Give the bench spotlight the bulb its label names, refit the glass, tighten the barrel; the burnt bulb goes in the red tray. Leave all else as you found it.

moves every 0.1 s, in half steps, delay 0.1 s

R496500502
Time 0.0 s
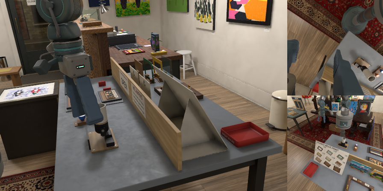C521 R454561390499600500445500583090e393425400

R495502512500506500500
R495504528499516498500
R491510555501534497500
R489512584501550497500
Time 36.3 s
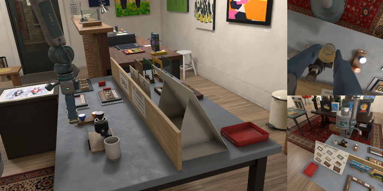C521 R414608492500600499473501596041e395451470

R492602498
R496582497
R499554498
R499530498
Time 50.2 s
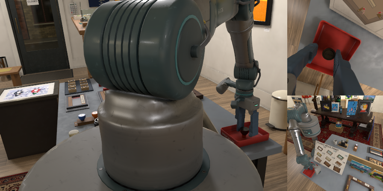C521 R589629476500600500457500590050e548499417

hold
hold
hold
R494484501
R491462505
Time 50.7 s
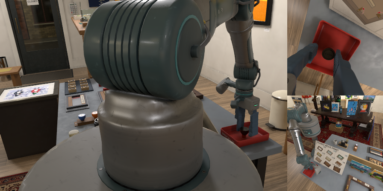C521 R589629476500600500457500590050e548499417

R494430506
R494412501
R497396499
R496394497
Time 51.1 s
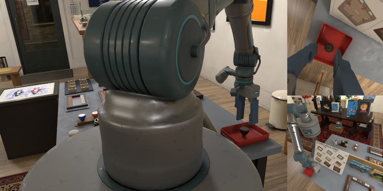C521 R589614477500600501457499590050e546489416

R497392499
R496394500
R495394498
R495394498
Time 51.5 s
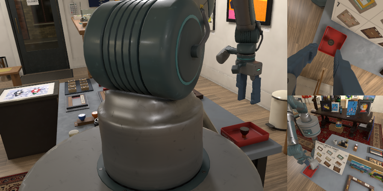C521 R589593477500600501457499590050e543473412

R497392499
R497394499
R497394499
R496400500
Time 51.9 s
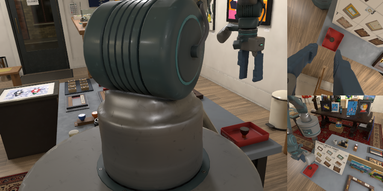C521 R589571477500600501457500590050e540461407

R496420500
R495446498
R497474499
R497490499
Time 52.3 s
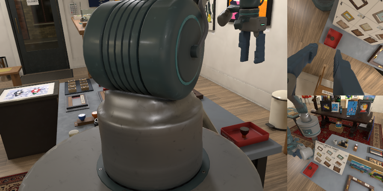C521 R589556477500600500457500590050e538453403

hold
R495502498
hold
hold
R496502500
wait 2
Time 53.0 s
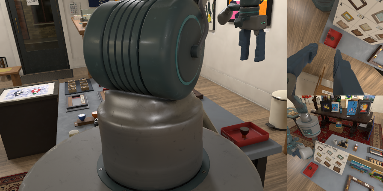C521 R589555477500600500457500590050e537453403

R495502498 B498501500
B493505500
B486511501
R491500500 B478517501
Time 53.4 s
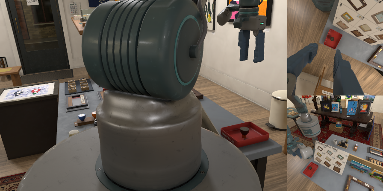C521 R587556477500600500457500590050e536453402

B470522501
B463527502
B457532502
B452537502
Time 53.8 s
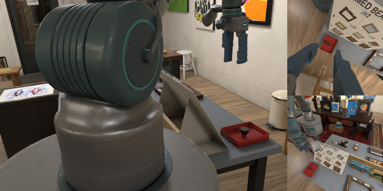C521 R570555475500600500456500590050e522453401

B447540502
B444542503
B439545503
B440545503
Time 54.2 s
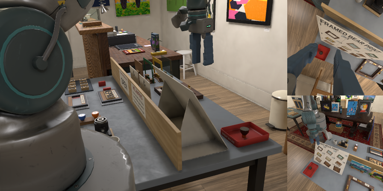C521 R540555473501600500456500590050e497454399

B440545503
B441544503
B443542503
B446540502
